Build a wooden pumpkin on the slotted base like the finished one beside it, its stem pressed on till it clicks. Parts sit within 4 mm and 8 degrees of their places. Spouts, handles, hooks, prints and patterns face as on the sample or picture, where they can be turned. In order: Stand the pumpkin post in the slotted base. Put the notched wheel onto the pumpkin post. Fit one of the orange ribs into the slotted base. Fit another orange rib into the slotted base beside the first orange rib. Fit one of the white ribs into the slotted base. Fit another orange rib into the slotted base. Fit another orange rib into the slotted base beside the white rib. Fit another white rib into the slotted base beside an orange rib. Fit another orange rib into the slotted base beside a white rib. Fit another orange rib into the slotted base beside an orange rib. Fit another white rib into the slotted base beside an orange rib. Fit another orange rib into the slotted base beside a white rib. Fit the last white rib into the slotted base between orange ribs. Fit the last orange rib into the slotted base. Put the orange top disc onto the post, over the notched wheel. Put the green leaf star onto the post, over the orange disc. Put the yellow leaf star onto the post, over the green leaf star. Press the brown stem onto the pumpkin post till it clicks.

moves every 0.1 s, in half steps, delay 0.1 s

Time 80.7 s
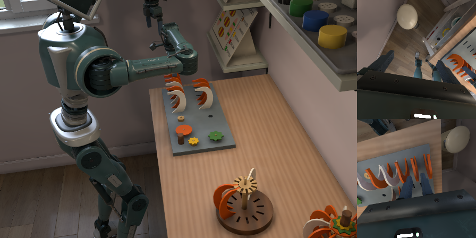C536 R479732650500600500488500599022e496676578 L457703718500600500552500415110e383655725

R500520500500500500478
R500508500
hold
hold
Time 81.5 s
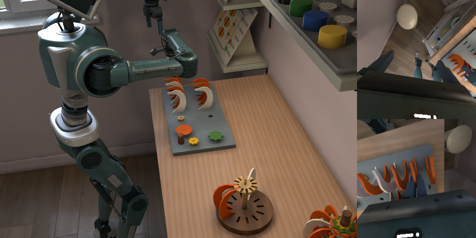C536 R479735650500600499488501599005e495677578 L457703718500600500552500415110e383655725

R501390497500506500500
R502378487500524500500
R505380475500546500500
R511394451501558502500
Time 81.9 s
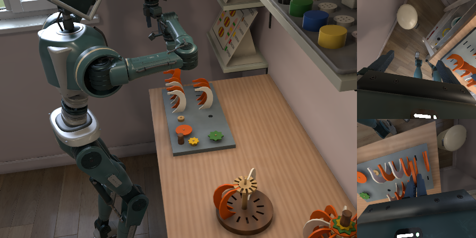C536 R479712649500600500500500600005e496665576 L457703718500600500552499415110e383655725

R519412429501564502500e509434430
R524434408498568501500e508440408
R528454398498572501500e505464398
R529474392500576500500
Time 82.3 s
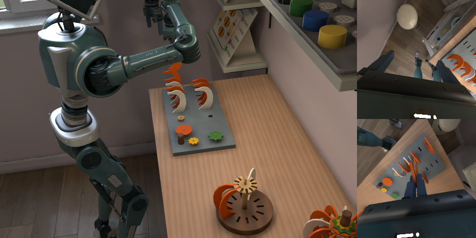C536 R483696636500600500540500592005e498655564 L457703718500600500552499415110e383655725

R531486391500578500500
R529496392498580501500
R529504392498580501500
R529510392500582500500
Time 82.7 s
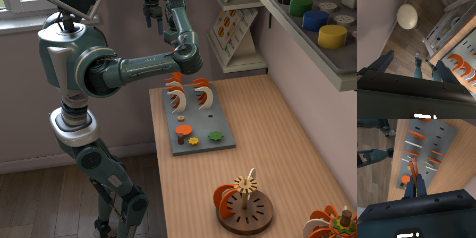C536 R489692613500600500583500556005e497655541 L457703717500600500552499415110e383655725

R528514395500582500500
R528516395498584501500
R528520398498584501500
R528524398500584500500
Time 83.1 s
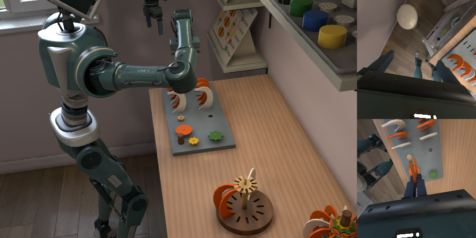C536 R495695590500600500600500499005e491659518 L457703717501600500552499415110e383655725

R528526398500584500500
R528526398498586501500
R526528398498586501500
R527530400498584501500
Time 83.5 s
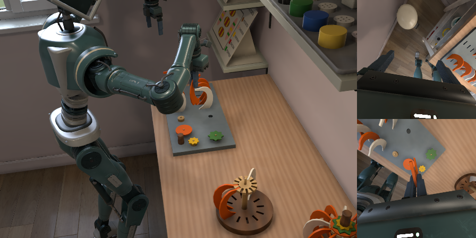C536 R501700569500600500580500440005e479665500 L457703717501600500552499415110e383655725

R526532398500582500500
R528534398500582500500
R528534398500582500500
R528536398498580501500
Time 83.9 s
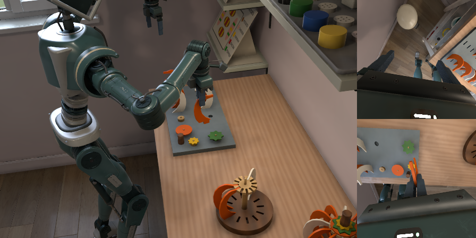C536 R508708545499600500524500403005e461669486 L457703717501600500552499415110e383655725

R528538398498578501500e449512475
R527540396497576499500e455514478 Le498504501
R527542396499574498500e459512483
R528542395500572500500
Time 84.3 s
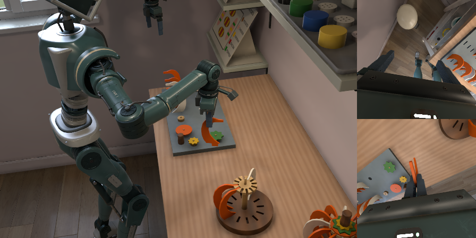C536 R513716523499600500467499406005e452672482 L457703718501600500552499415110e383656725

R528544393500568500500
R528546393500564500500
R525544397497558499500
R521536419497542499500
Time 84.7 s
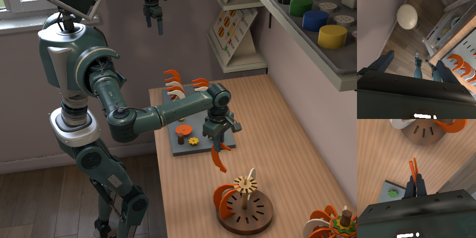C536 R519725501498600501426500433005e448671480 L457703718501600500552499415110e383656725

R515524447499526498500
R508512476500512500500
R503502492
hold
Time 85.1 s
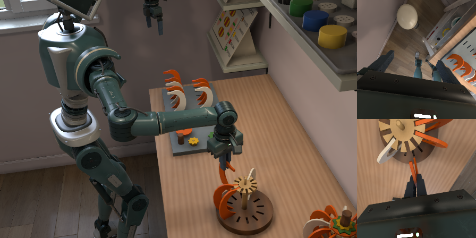C536 R522730491499600501415499447005e449671480 L457703718501600500552500415110e383656725

hold
hold
hold
R501500502
hold
R501500502
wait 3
R509500486e505508504
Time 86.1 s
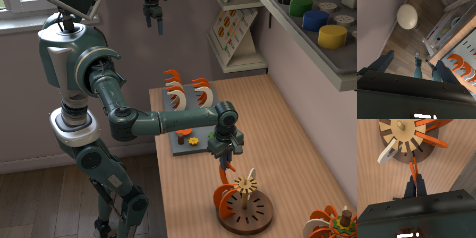C536 R522730491499600501415499447005e449671481 L457703718500600500552500415110e383656725

R516502474
R518506470
R514508475
R509508486
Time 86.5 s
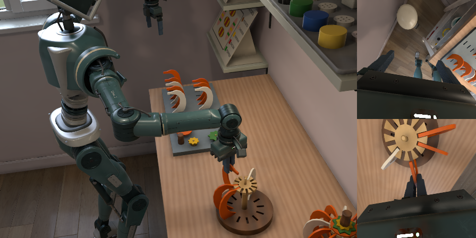C536 R525730486499600501415499447005e452672482 L457703717500600500552500415110e383656725

R503508494
R501510497
R502514499
R500514500
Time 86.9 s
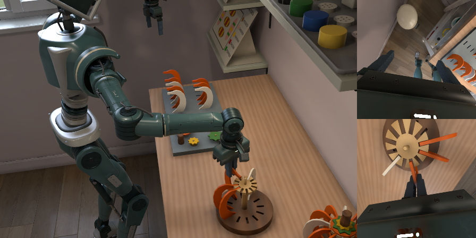C536 R526732485499600501415499447005e452672482 L457703718500600500552500415110e383656725

R500512500
R500510500
R500508500
hold
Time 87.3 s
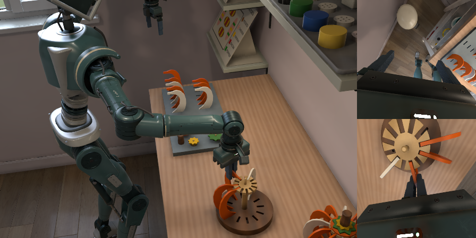C536 R526735485499600501415499447005e453672482 L457703718500600500552500415110e383656725

R500502500
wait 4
R499502498
hold
hold
R499502498500500500515
hold
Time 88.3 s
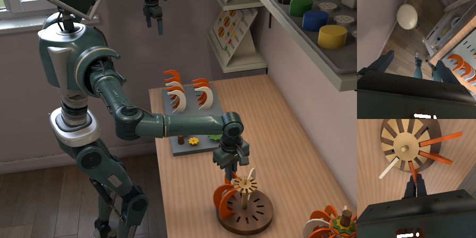C536 R526735485499600501416500446005e452672482 L457703718501600500552499415110e383656725

hold
hold
R501488502
R501470502
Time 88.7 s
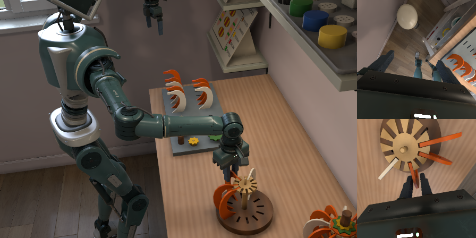C536 R526736485499600501416500446020e452672482 L457703718500600500552500415110e383656725

R499442507500492500507
R494412519500480500500
R487404545500464500500
R481420575500450500500
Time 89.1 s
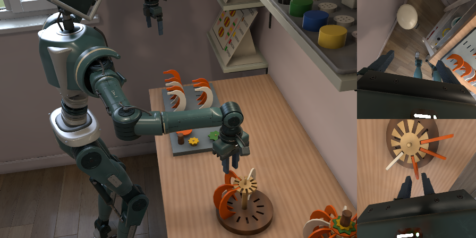C536 R526724486499600501419500441027e452671482 L457703717500600500552500415110e383656725

R476442596500440500500e502506504
R474458606500436500500
R472470610500432500500
R471478612501428502500
